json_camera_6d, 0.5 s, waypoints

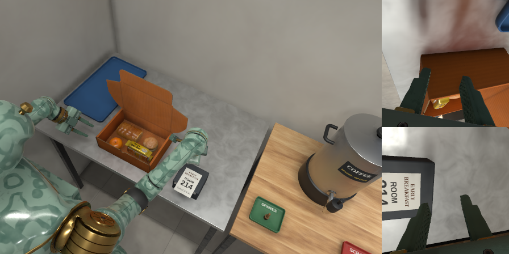R 17 110 1104, 2 30 95, 16 -94 30, 40. L -460 13 1232, 59 44 68, 43 -88 20, 39. Base. Camera 1144, 11 -57 -81
{"right": {"position": [0.017, 0.110, 1.104], "rotation": [-0.987, -0.149, 0.063, 0.161, -0.941, 0.297], "gripper": 0.040}, "left": {"position": [-0.460, 0.013, 1.232], "rotation": [-0.687, -0.176, 0.705, 0.430, -0.881, 0.199], "gripper": 0.039}, "base": [0.000, 0.000, 0.000]}

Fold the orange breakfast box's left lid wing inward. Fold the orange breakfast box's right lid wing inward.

{"right": {"position": [0.032, 0.063, 1.091], "rotation": [-0.925, 0.363, -0.115, -0.380, -0.898, 0.222], "gripper": 0.040}, "left": {"position": [-0.462, -0.050, 1.262], "rotation": [-0.288, -0.619, 0.731, 0.759, -0.613, -0.220], "gripper": 0.039}, "base": [0.000, 0.000, 0.000]}
